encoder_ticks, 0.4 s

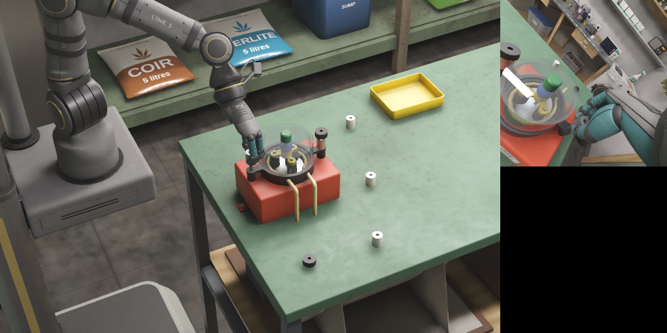R joints 71 -5 34 119 -37 47 76, 327 -288 131, 1 0 -100, 0 -100 0, 10, tips 13 28 104, 20 50 105, 5 51 105. Torso joints 498. Base. Camera -146 -1448 1173, 29 70 -65, 91 -41 -5
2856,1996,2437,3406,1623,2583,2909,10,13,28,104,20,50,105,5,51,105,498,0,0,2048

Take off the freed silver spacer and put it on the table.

2854,2073,2406,3244,1643,2635,2773,0,13,38,101,19,46,103,5,46,103,498,0,0,2048
